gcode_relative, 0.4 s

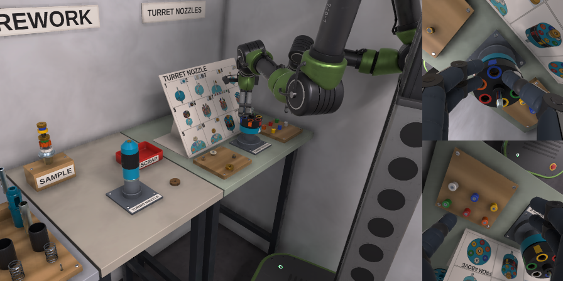R 273 -277 143, 0 0 -100, -36 93 0, 88, tips 0 -53 145, 12 52 147, -12 52 147. L 395 -110 142, 0 0 -100, 45 -89 0, 22, tips 0 20 145, 12 -19 147, -12 -19 147. Base. Camera -11 961 602, 39 -80 -46, -88 -47 6

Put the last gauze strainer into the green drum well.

T1 G91 G1 X0.0 Y0.0 Z0.0 A0.0 B0.0 C0.0 S87.9
T2 G91 G1 X-0.1 Y9.2 Z2.8 A0.1 B0.1 C-2.5 S19.2
T2 M100 (thumb) 0.0 -2.4 -0.6
T2 M100 (index) 0.0 1.7 -0.6
T2 M100 (middle) 0.0 1.6 -0.4
